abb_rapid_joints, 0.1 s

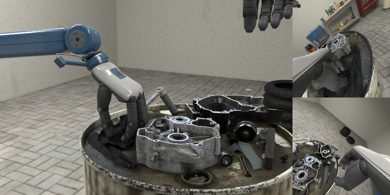R joints 6 112 -2 125 86 -51 43, 598 -470 333, 0 0 -100, 100 0 0, 42, tips 21 35 177, 30 99 178, 6 98 178, -18 99 173, -39 103 155. L joints 61 21 -77 99 72 -61 -15, 607 -138 22, -1 3 -100, -6 100 3, 27, tips 21 -42 177, 30 -89 177, 6 -91 178, -18 -87 173, -40 -90 156. Torso joints 442. Camera -121 -595 366, 86 44 -27, 46 -89 0
T_ROB_R: MoveAbsJ [5.7,111.9,-2.1,125.3,85.6,-50.8,42.7], vmax, fine, tool0;
T_ROB_R: g_MoveTo 42.4;
T_ROB_R: Set_thumb [21.4,34.7,176.7];
T_ROB_R: Set_index [29.6,98.6,178.0];
T_ROB_R: Set_middle [5.9,98.4,177.9];
T_ROB_R: Set_ring [-17.6,99.4,172.7];
T_ROB_R: Set_little [-39.3,102.7,155.1];
T_ROB_L: MoveAbsJ [60.6,20.9,-77.3,98.8,71.7,-60.8,-14.8], vmax, fine, tool0;
T_ROB_L: g_MoveTo 26.8;
T_ROB_L: Set_thumb [21.5,-41.8,176.8];
T_ROB_L: Set_index [29.9,-88.6,177.5];
T_ROB_L: Set_middle [5.7,-91.3,177.7];
T_ROB_L: Set_ring [-18.2,-86.9,173.0];
T_ROB_L: Set_little [-39.6,-90.1,155.7];
Set_torso [442.0];

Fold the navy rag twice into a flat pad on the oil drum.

T_ROB_R: Set_thumb [21.4,34.4,176.7];
T_ROB_R: Set_index [29.6,98.5,177.4];
T_ROB_R: Set_ring [-17.6,99.3,172.7];
T_ROB_R: Set_little [-39.2,102.5,155.0];
T_ROB_L: MoveAbsJ [60.5,21.0,-77.1,99.0,71.7,-60.4,-15.0], vmax, fine, tool0;
T_ROB_L: g_MoveTo 64.6;
T_ROB_L: Set_thumb [21.5,-20.8,176.8];
T_ROB_L: Set_index [29.9,-111.6,178.5];
T_ROB_L: Set_middle [5.7,-109.4,177.7];
T_ROB_L: Set_ring [-17.2,-108.9,173.0];
T_ROB_L: Set_little [-39.6,-109.1,155.7];
